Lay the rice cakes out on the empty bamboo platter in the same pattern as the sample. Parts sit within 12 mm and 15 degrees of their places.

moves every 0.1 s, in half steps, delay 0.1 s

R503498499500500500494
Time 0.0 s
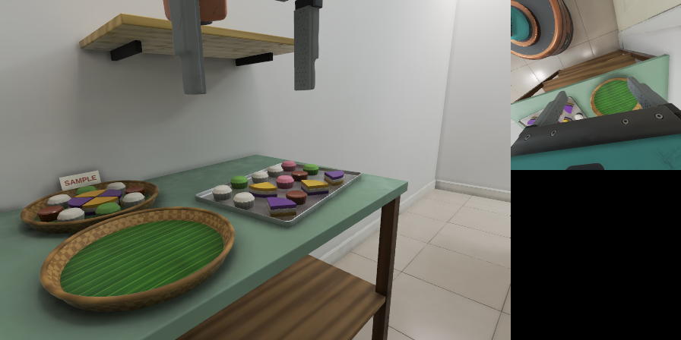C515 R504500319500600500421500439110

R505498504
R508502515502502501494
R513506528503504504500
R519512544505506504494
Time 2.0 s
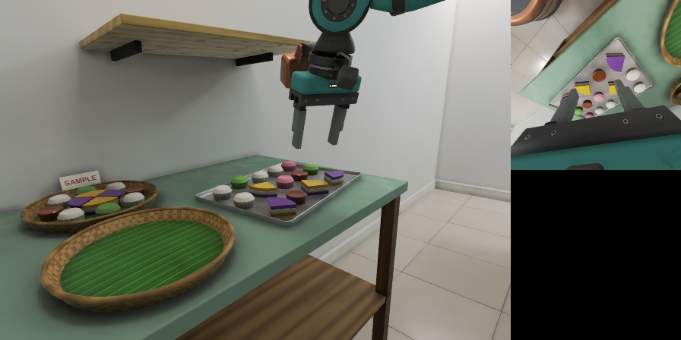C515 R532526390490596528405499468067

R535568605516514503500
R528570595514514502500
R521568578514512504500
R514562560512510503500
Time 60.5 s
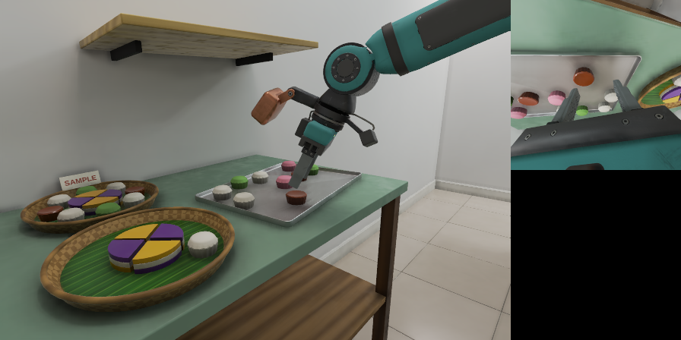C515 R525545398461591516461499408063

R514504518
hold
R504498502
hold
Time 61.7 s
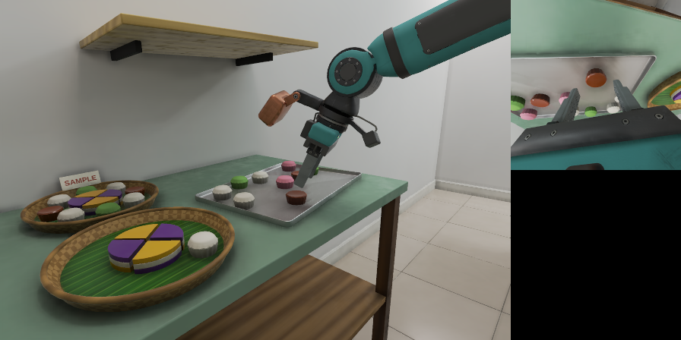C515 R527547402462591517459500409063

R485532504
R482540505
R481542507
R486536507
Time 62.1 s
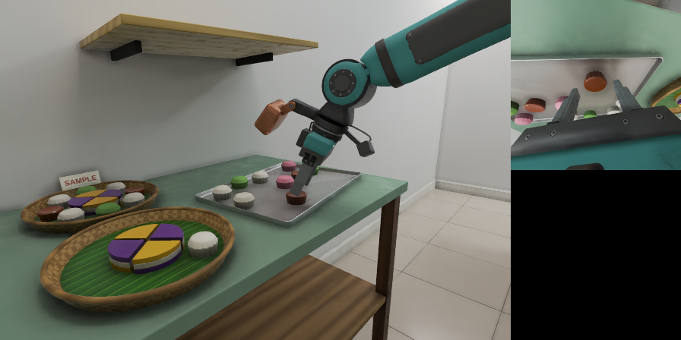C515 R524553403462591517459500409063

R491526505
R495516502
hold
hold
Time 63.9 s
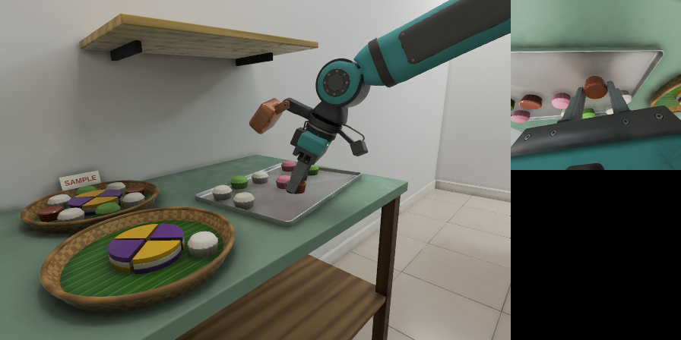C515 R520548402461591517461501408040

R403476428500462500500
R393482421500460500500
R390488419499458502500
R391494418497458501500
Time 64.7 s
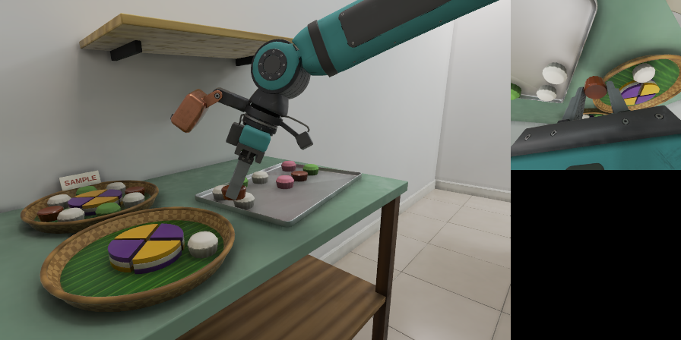C515 R486545377459591499504500400039

R437508451499474502500
R456508466499480502500
R471506477499486502500
R486502487
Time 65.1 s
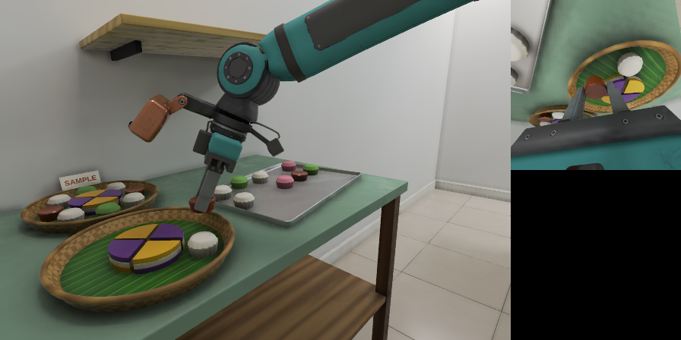C515 R476547369459591493519501402039

hold
hold
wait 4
R502496501
hold
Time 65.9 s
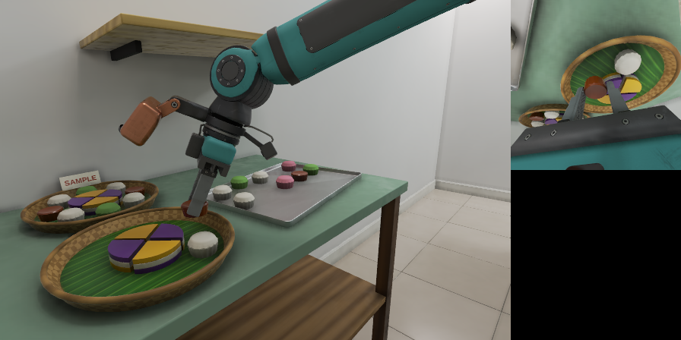C515 R474547368458591491521500402039

hold
R502506501
R502516501
R501528503
R502534501
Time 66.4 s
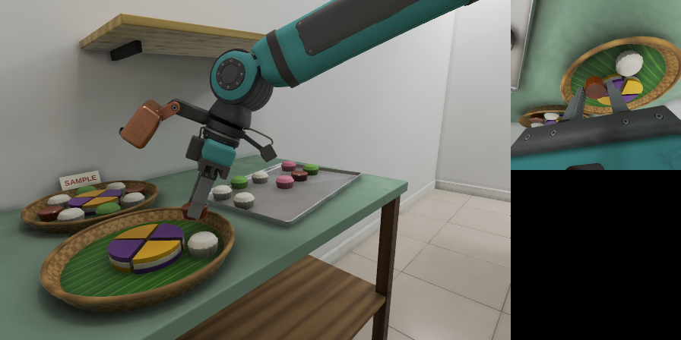C515 R474549369459591491521500402039

R502536501
R503530499
R503520499500500500500
R503512499
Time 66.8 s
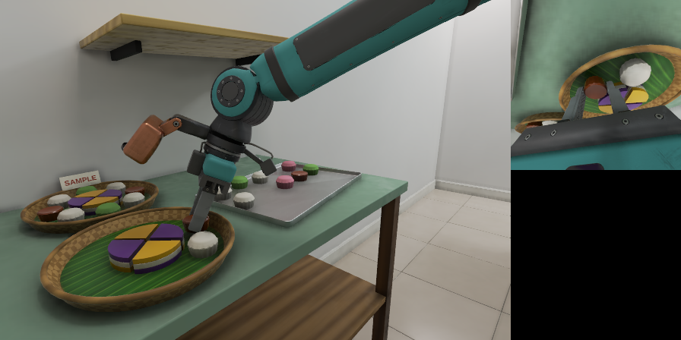C515 R474555369459591491521500402039

hold
R502502501500500500514
hold
hold
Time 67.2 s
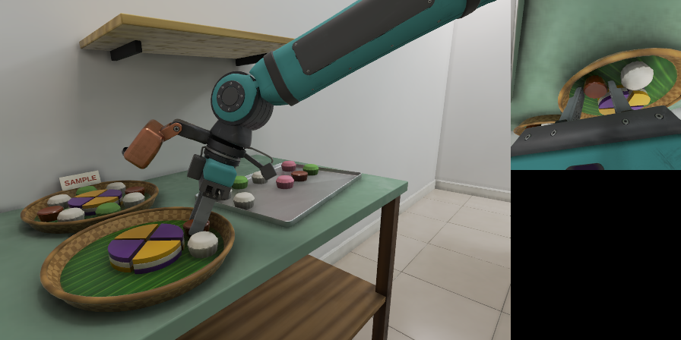C515 R474556369459591491521500402053

R503498499
R503496499
R506488501
R511478501
R519462502
R525450507
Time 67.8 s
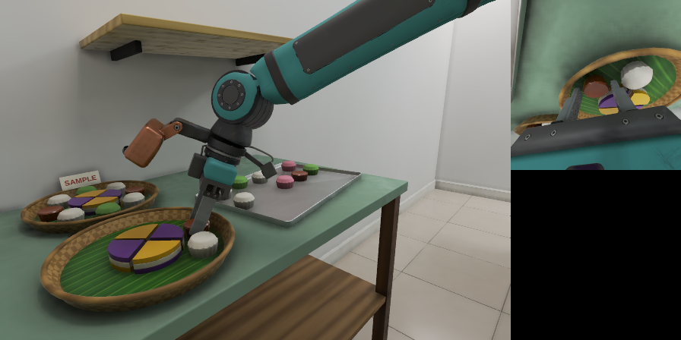C515 R475555369459591491521500402053

R535446530500506500500
R543448554500510500510
R550458581499518502500
R554468601499522502500
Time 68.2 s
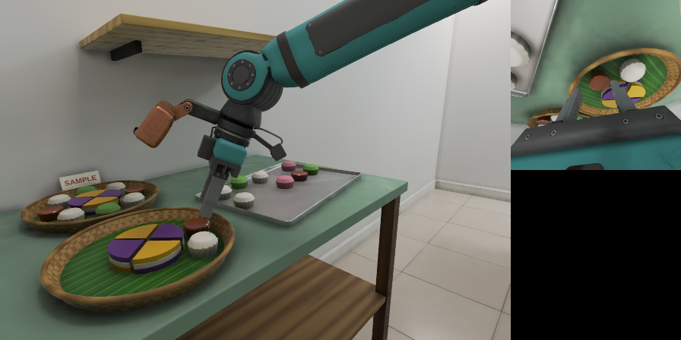C515 R480547374458591493517500402063

R557478613499526502500
R555486619502528501500
R554490620502528501500
R553494622502528501500
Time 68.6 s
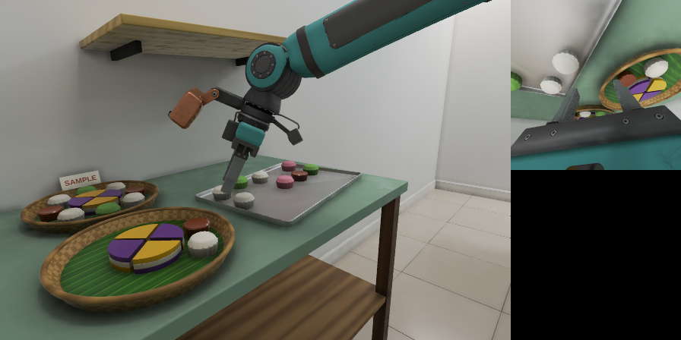C515 R489543393457590498503499400063

R552496624501528503500
R552498624501528503500
R550502623502528501500
R549504622502528501500
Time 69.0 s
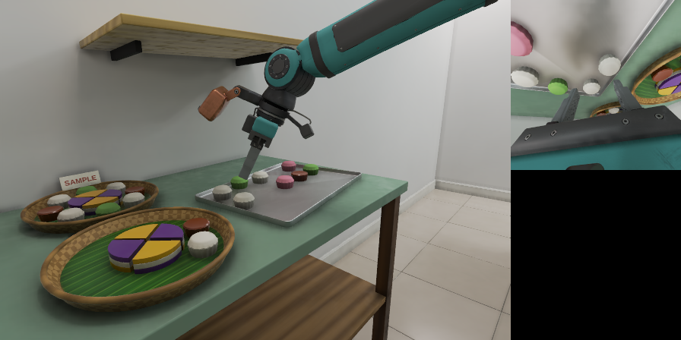C515 R497543411456590504489499401063

R545508616502526501500
R540508607502524501500
R534510591502520501500
R526512576502516501500
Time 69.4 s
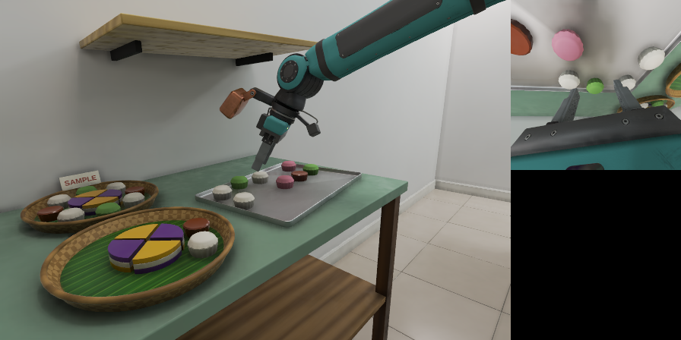C515 R504544431456589511474499404063

R518510555502512501500
R512508536502508501500
R506504520
hold
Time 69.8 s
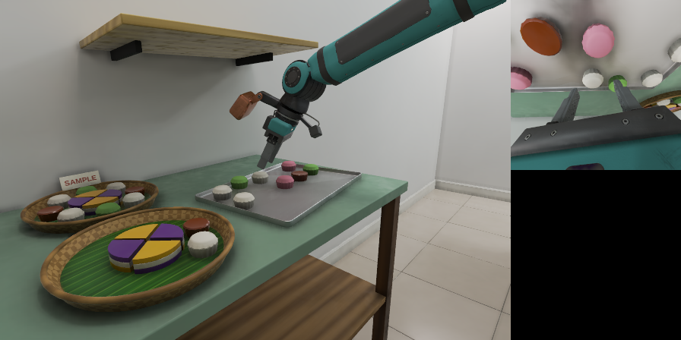C515 R508546441457589515466499406063

hold
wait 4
R502498496
hold
hold
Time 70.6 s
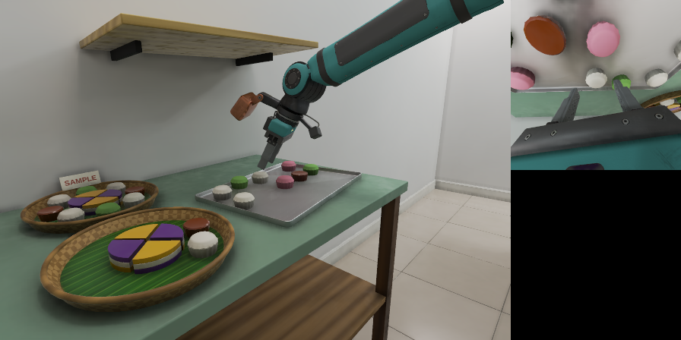C515 R508547443457589515466500406063

hold
R497506501
R493516501500502500500
R485530504
R482538505
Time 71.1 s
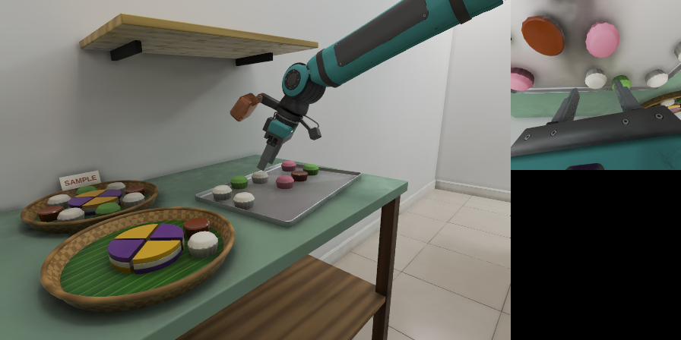C515 R507548443457589515465500406063

R481540507
R484534506
R489524504
R493514501
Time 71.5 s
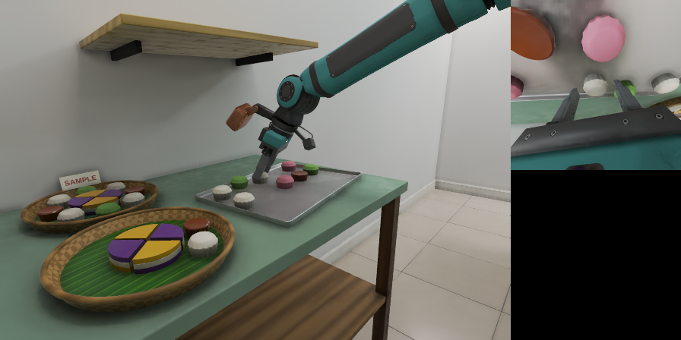C515 R504555444457589516465500406063

hold
R500500500
hold
R502498501500500500478
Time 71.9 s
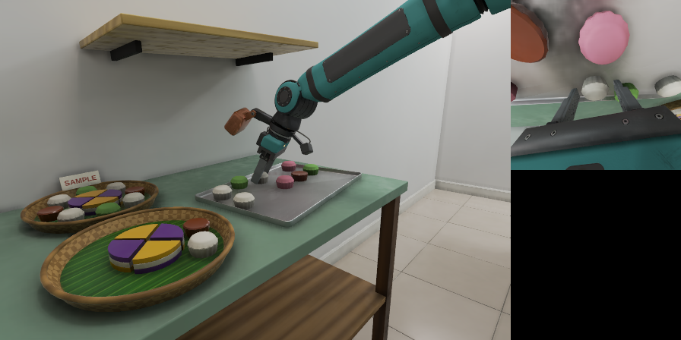C515 R503557444457589516465500406063

hold
hold
hold
hold
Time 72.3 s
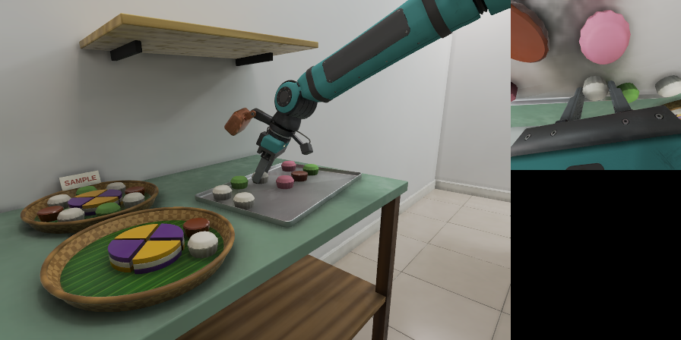C515 R503557444457589516465500406043

hold
R503486499
R503474499500500500497
R502456496500500500496
R496442489500498500508
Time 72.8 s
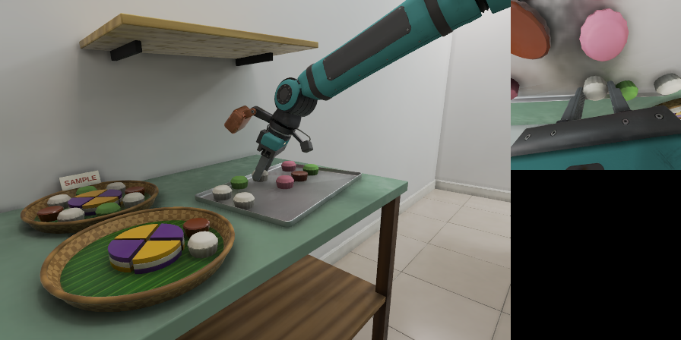C515 R503554444458589516465500406041

R478438467
R459442441500496500497
R438454416502492501500
R425466396500490500496
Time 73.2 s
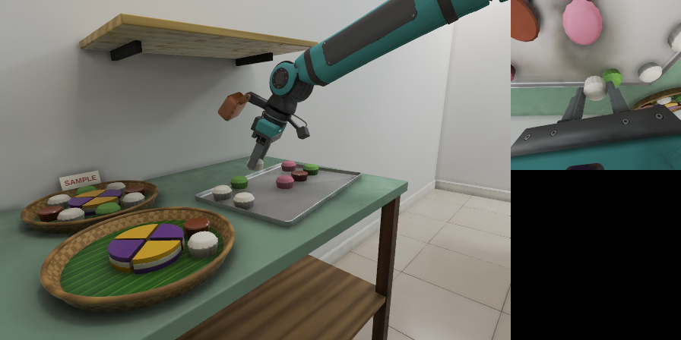C515 R497545436457589515467500406039

R418474388500490500508
R416480383500490500500
R416486383499490502500
R416490383499490502500
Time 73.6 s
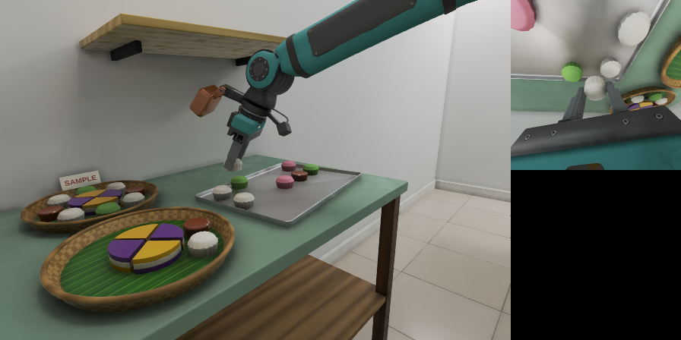C515 R485542420457589513472501404038

R416494383499490502500
R416496383499492502500
R416498383499492502500
R416500383499490502500
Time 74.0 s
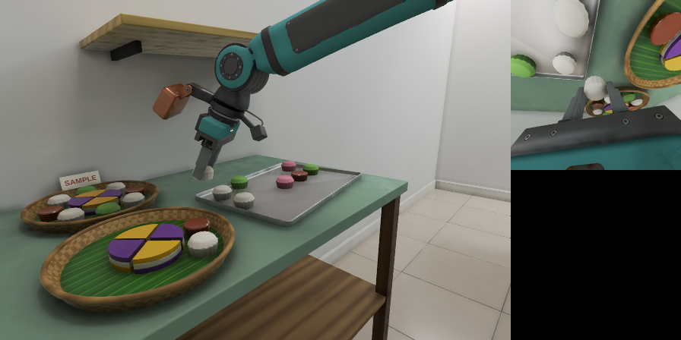C515 R468541398456589511477501403038

R416502383497490501500
R416506383497490501500
R416506383499490502500
R417510386500490500500
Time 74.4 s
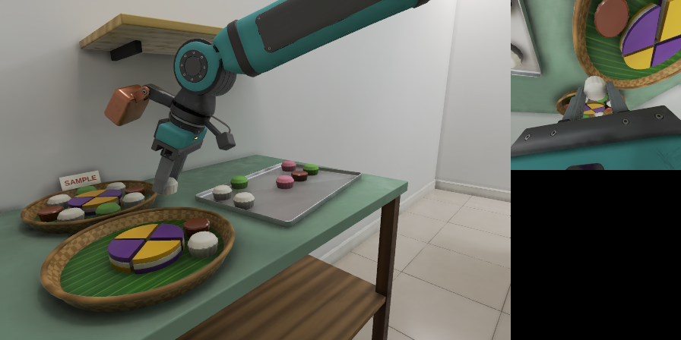C515 R454542378456589508483500402038

R422512393500490500500
R430514401499492502500
R442514417499492502500
R453514431
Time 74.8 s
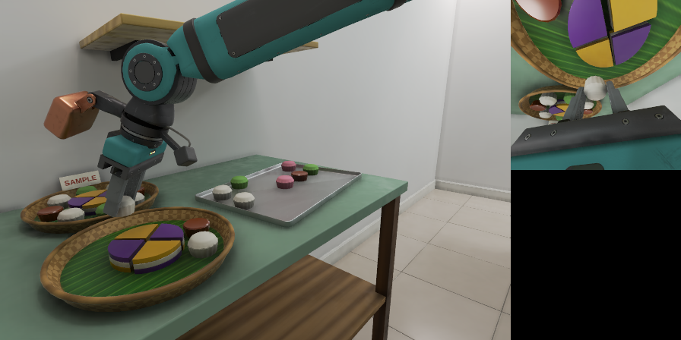C515 R442545363455589506487501401038

R466510451
R477510465
R489504481500498500500
hold
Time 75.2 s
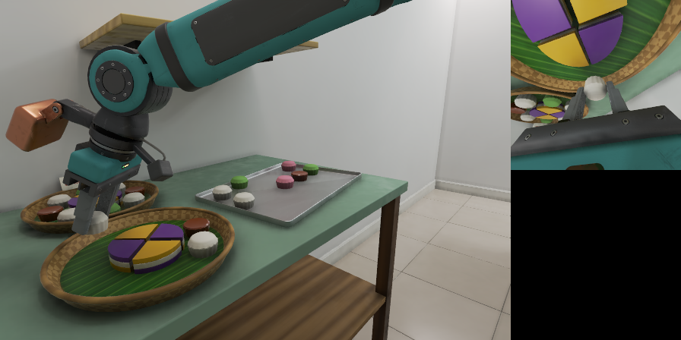C515 R436547355455589505489500401038

hold
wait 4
R504496502
hold
hold
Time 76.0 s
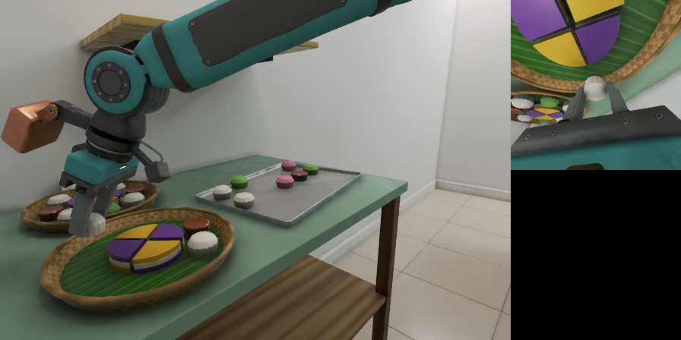C515 R436547355455589505490500401038

hold
R503496499
hold
R503498499
R501504498
R501514498
R500526500
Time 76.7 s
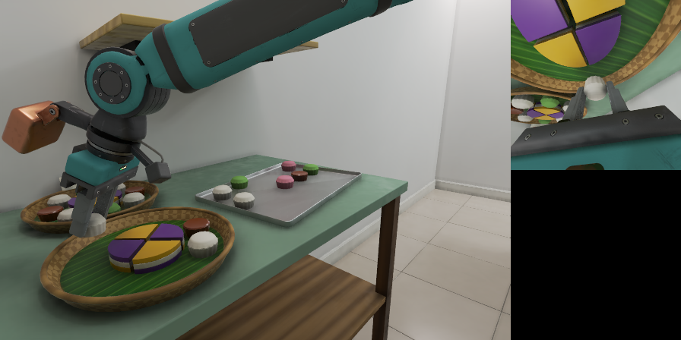C515 R436548355455589505490500401038

R500536500
R502536501
R503532499
R503520499
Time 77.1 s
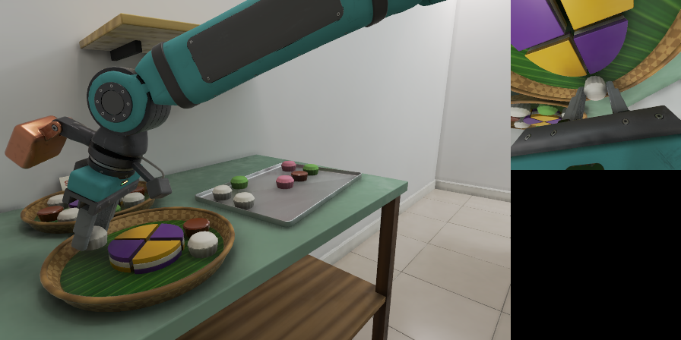C515 R436554355455589505490500401038

R503512499
hold
R503502499499500502515
hold
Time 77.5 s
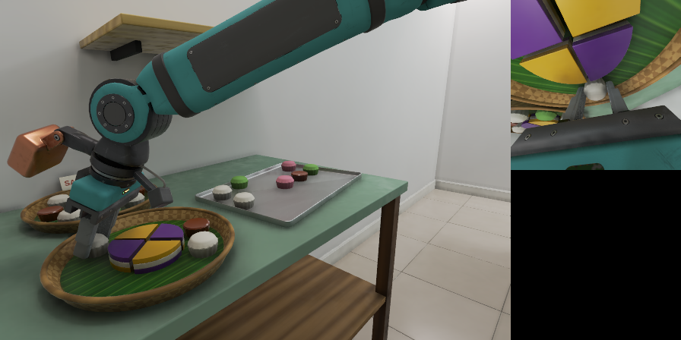C515 R436556354455589505490500401041

hold
hold
R503494499
R507488499
R512478499
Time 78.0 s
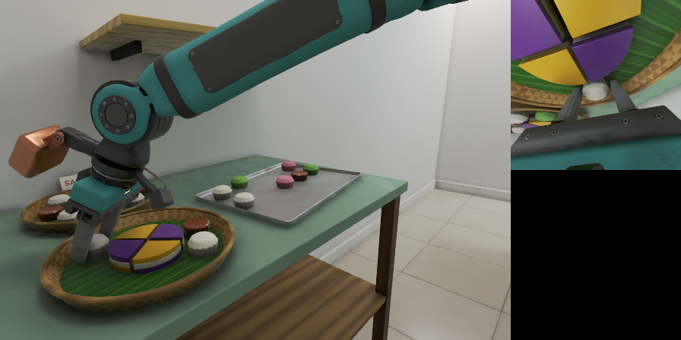C515 R436557354455589505490500401053

R521462499
R530448503
R545442521500504500500
R559444543500506500509
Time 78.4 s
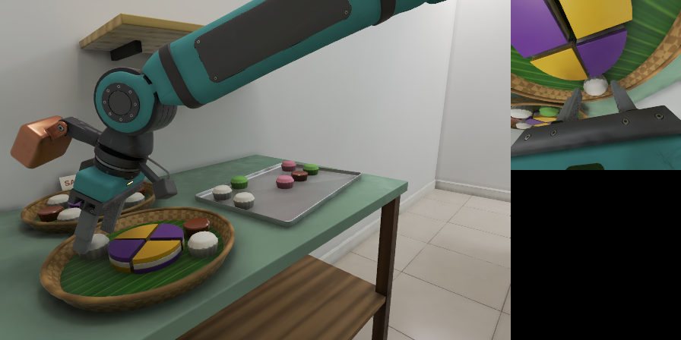C515 R439551355455589505490500401053

R572456572500510500500
R581466591500514500500
R586476604500516500500
R586482609500516500500
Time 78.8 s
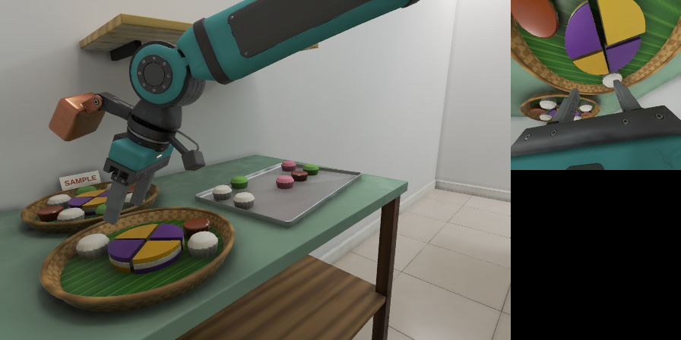C515 R449544364455589507485500401062

R584486613501516498500
R581492613501516498500
R581494615501516498500
R581498615500516500500
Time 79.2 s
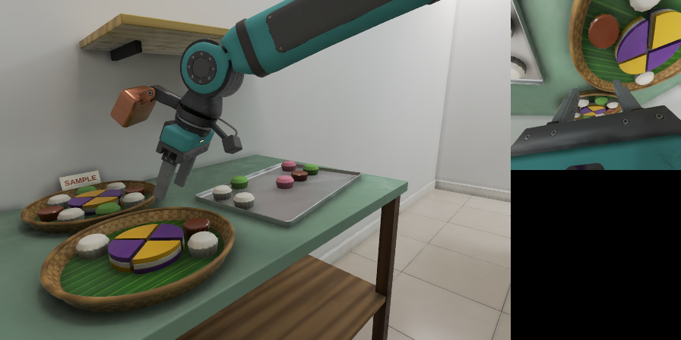C515 R463542383456589511476500403062

R581498615502516501500
R581500615502516501500
R578504616503516499500
R576506615501516498500
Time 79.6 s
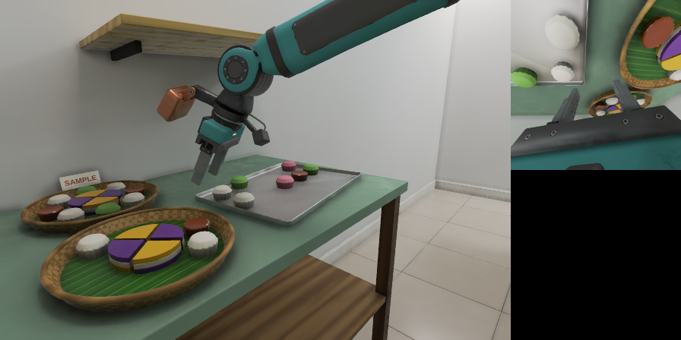C515 R476542402457589514467499406062

R570510610501516498500
R565510601500514500500
R552510586502512501500
R544510571502510501500
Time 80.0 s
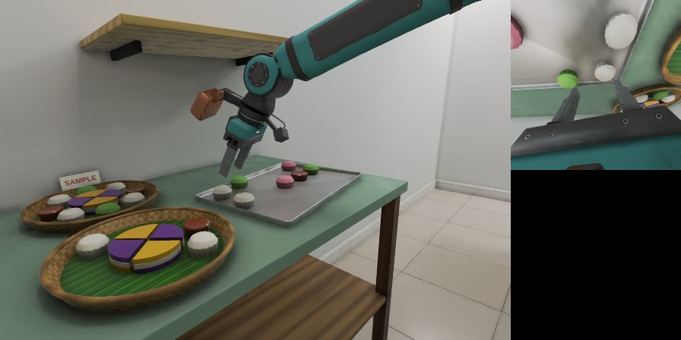C515 R489544423459589518458499409062

R531510552
R521510536501504498500
hold
hold
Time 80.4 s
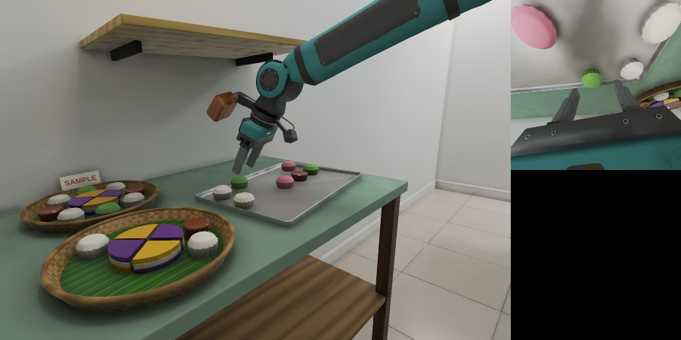C515 R493546431459589520455499411062

R504498502
hold
hold
R497506501
R494516504
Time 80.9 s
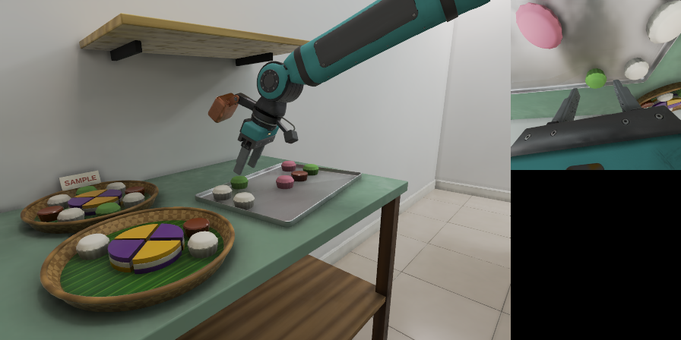C515 R494547432460589521454500411062

R488530507
R482538509
R482540509
R485534508
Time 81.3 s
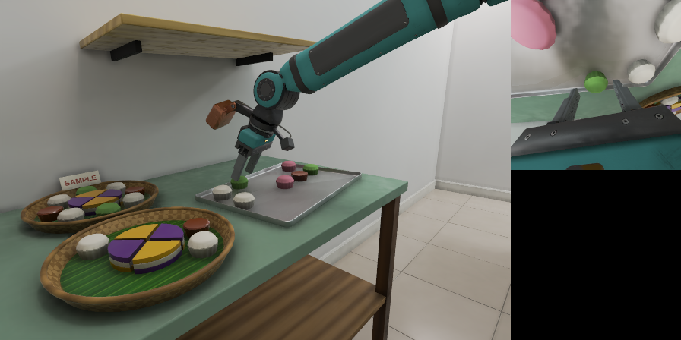C515 R491553434460589520454500411062

R491524505
R495514502
R497506501
hold
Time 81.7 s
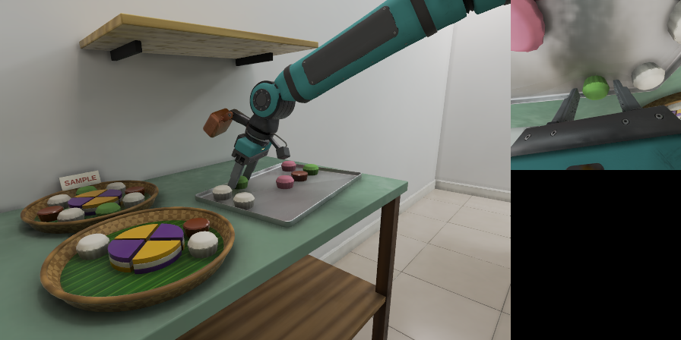C515 R489557434460589521454500411062

hold
R503496499500502500479
hold
R503498499
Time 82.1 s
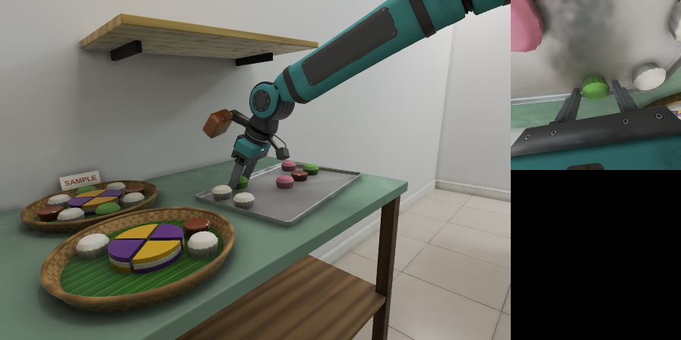C515 R489557434460589521454500411047

hold
R502498501
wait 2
R503488499499500502497
R503478499501500503496
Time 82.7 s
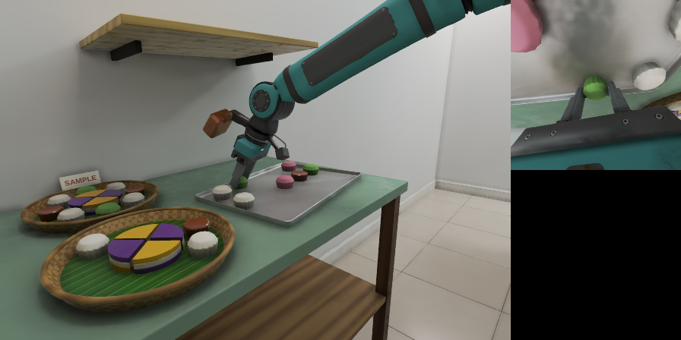C515 R489557434460589521454500411042

R501460498502500501508
R497446492
R482444472500498500497
R467448449
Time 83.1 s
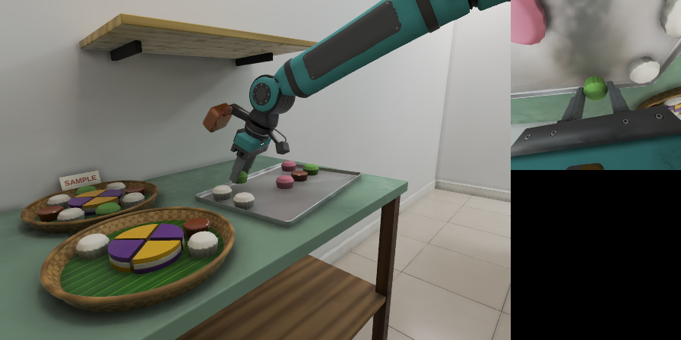C515 R489552434460589521454500411040

R447458424500496500496
R434468405500496500508
R427478397
R427484393499496502508
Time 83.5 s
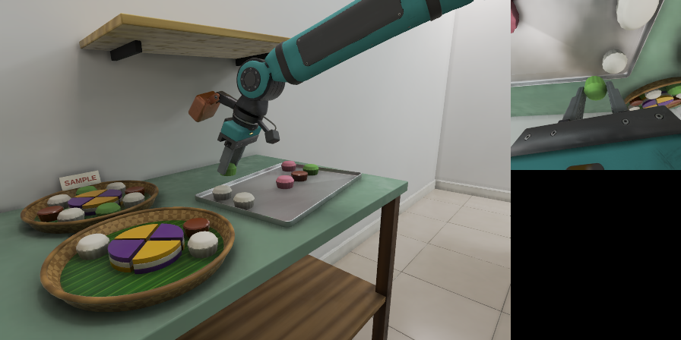C515 R481545424460589521455501411038

R427490393499496502500
R427492393499494502500
R427496393
R427498393498496499500
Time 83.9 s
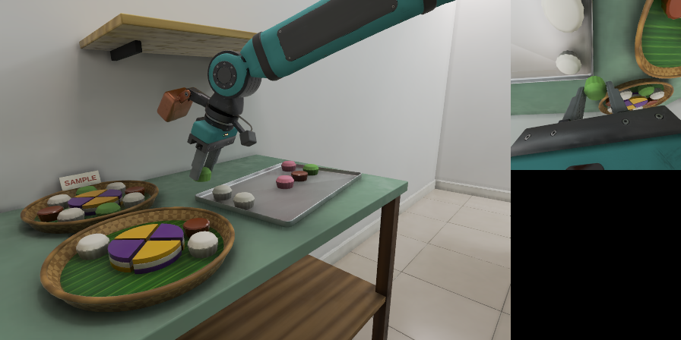C515 R469543406459589520457501410038

R427500393497496501500
R426504394499496502500
R430508401499496502500
R437508408499496502500
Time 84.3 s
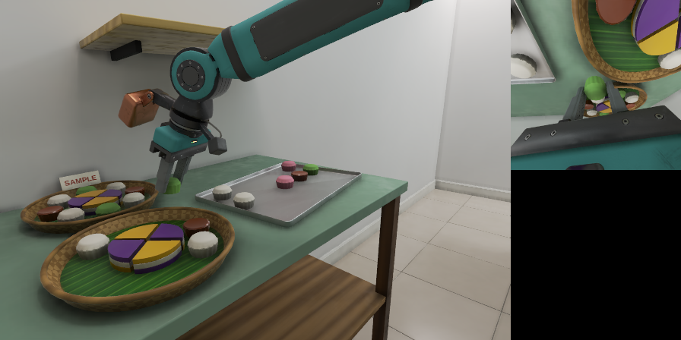C515 R454544386459589519459500409037

R448512423500496500500
R459510437
R470510455
R481508469499498502500
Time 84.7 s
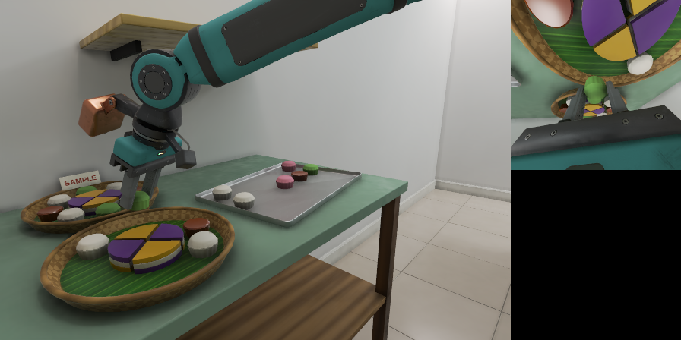C515 R446546374458589518461501408037

R491502482
R497498492
hold
hold
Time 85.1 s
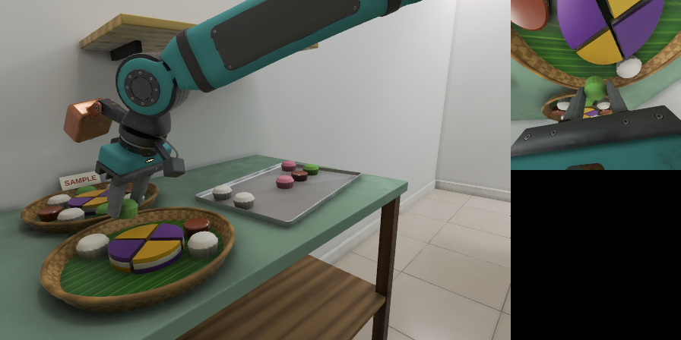C515 R443547370458589517462500408037

hold
R502506501
R502516501
R502528501
R502536501
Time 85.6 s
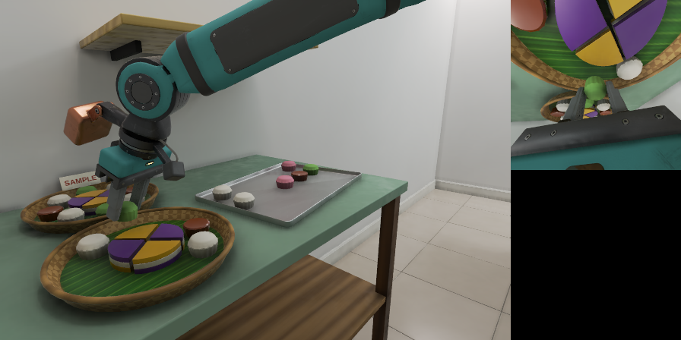C515 R443549370458589517462500408037

R503536499
R503530499
R503520499
R503512499
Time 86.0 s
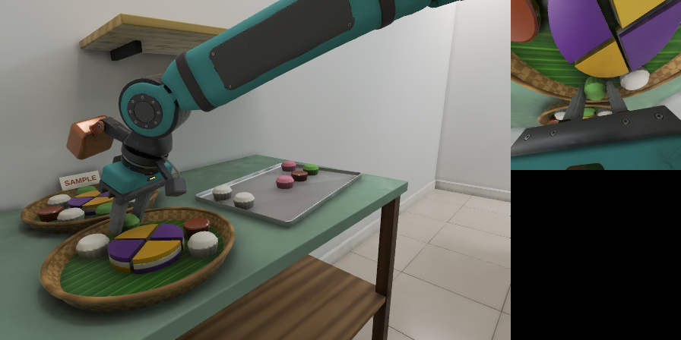C515 R443556370458589517462500408037

hold
R502500501500500500516
hold
hold
